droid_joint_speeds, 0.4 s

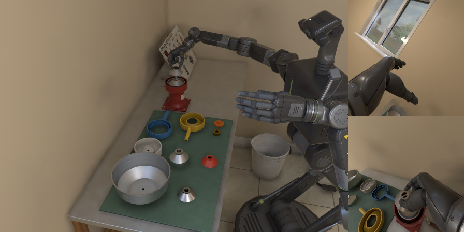R joints 66 76 -52 48 129 -70 -8, 496 -580 248, 15 71 -68, 98 -22 0, 15, tips 15 25 124, 15 67 125, 6 43 68, -10 41 60, -21 40 54. L joints 51 64 12 126 64 -65 95, 415 308 601, 66 -75 -10, -72 -59 -36, 96, tips 15 12 123, 21 -106 124, 4 -106 125, -13 -107 122, -28 -104 102. Torso joints 300. Base. Camera 718 999 1064, -10 -80 -59, -99 15 -3

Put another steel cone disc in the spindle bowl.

[-0.05, -0.02, 0.00, -0.01, 0.03, 0.04, -0.03, 1.00, 0.000, 0.000, 0.000, 0.000, 0.000, 0.000, 0.000, 0.000, 0.000, 0.000, 0.000, 0.000, 0.000, 0.000, 0.000, 0.00, 0.00, 0.00, 0.00, 0.00, 0.00, 0.00, 0.00, 0.000, 0.000, 0.000, 0.000, 0.000, 0.000, 0.000, 0.000, 0.000, 0.000, 0.000, 0.000, 0.000, 0.000, 0.000, 0.000, 0.000, 0.000, 0.000]
